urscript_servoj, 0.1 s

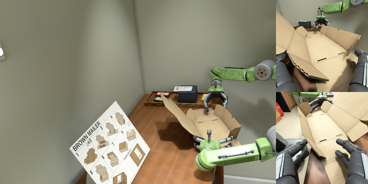R joints 25 26 48 11 107 -143 35, 563 -217 825, -5 83 -55, 100 7 0, 76, tips 19 -46 147, 18 46 147, -18 46 147, -18 -46 147. L joints 17 13 29 41 123 -130 37, 548 89 807, 3 -98 -21, -100 -3 0, 126, tips 18 90 136, 18 -88 137, -18 -84 139, -18 86 138. Torso joints 607. Base. Camera 374 1415 1638, 34 -86 -38, -94 -32 -12
servoj([0.4317, 0.4477, 0.8393, 0.1955, 1.8734, -2.4898, 0.6083]) # right
rq_move(100) # right
set_thumb([0.019, -0.046, 0.147]) # right
set_index([0.018, 0.046, 0.147]) # right
set_middle([-0.018, 0.046, 0.147]) # right
set_ring([-0.018, -0.046, 0.147]) # right
servoj([0.2913, 0.2353, 0.5131, 0.7111, 2.1436, -2.2653, 0.6488]) # left
rq_move(0) # left
set_thumb([0.018, 0.090, 0.136]) # left
set_index([0.018, -0.088, 0.137]) # left
set_middle([-0.018, -0.084, 0.139]) # left
set_ring([-0.018, 0.086, 0.138]) # left
set_torso([0.607])
set_base([0.000, 0.000, 0.0000])

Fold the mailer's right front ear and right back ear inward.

servoj([0.4154, 0.7344, 0.5318, 0.1574, 1.8247, -2.4880, 0.5196]) # right
rq_move(101) # right
set_thumb([0.019, -0.045, 0.146]) # right
set_index([0.018, 0.047, 0.147]) # right
servoj([0.2915, 0.2370, 0.5124, 0.7102, 2.1444, -2.2668, 0.6478]) # left
set_middle([-0.018, -0.085, 0.138]) # left
set_ring([-0.018, 0.086, 0.137]) # left
set_base([0.000, 0.000, -0.0001])
